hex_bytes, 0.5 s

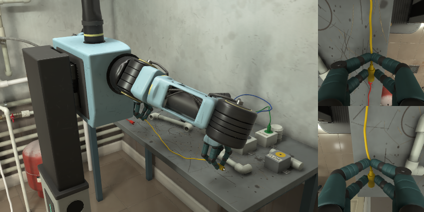R 187 586 912, 0 100 0, 82 0 58, 0, tips 19 -8 128, 19 6 128, -19 12 130, -19 -11 130. L -89 587 1309, 0 100 0, -82 0 -58, 0, tips 18 6 128, 19 -5 128, -19 -11 130, -19 12 130. Base. Camera 1511, -1 38 93, 100 2 0

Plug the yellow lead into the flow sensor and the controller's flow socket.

8389195E182F8508C8FFF8008008008008008008008008008008008008F970F5D182198B756FFF800800800800800800800800800800800800800800800
